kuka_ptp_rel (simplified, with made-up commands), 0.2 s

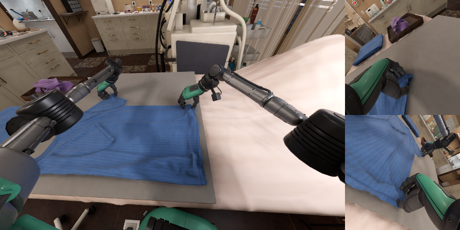R joints 86 5 -74 47 101 -65 -71, 621 75 799, 15 5 -99, -17 98 2, 28, tips 15 28 124, 21 71 125, 4 72 125, -13 68 122, -27 70 109. L joints 83 41 -64 40 30 -88 104, 635 560 800, 11 8 -99, 24 -97 -5, 35, tips 15 -22 124, 21 -72 125, 4 -73 126, -13 -72 121, -27 -74 110. Torso joints 173. Base. Head 15 35. Camera 177 22 1215, 65 21 -73, 25 -97 -6

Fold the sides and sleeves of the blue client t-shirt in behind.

R: PTP_REL {A1 0.00, A2 0.08, A3 -0.01, A4 0.16, A5 -0.02, A6 0.02, A7 0.08}
R: GRIP(19.5)
R: SET_thumb({thumb_x 0.0, thumb_y 0.8, thumb_z -0.1})
R: SET_middle({middle_x 0.0, middle_y -0.9, middle_z 0.0})
R: SET_ring({ring_x 0.0, ring_y -1.1, ring_z 0.0})
R: SET_little({little_x -0.2, little_y -1.1, little_z 0.0})
L: PTP_REL {A1 -0.03, A2 0.10, A3 0.02, A4 0.20, A5 0.01, A6 -0.08, A7 0.05}
L: GRIP(22.1)
L: SET_thumb({thumb_x 0.0, thumb_y -9.2, thumb_z -1.9})
L: SET_index({index_x 0.0, index_y 4.7, index_z -0.3})
L: SET_middle({middle_x 0.0, middle_y 2.4, middle_z -0.2})
L: SET_ring({ring_x 0.0, ring_y 2.0, ring_z 0.0})
L: SET_little({little_x 0.0, little_y 2.9, little_z 0.0})
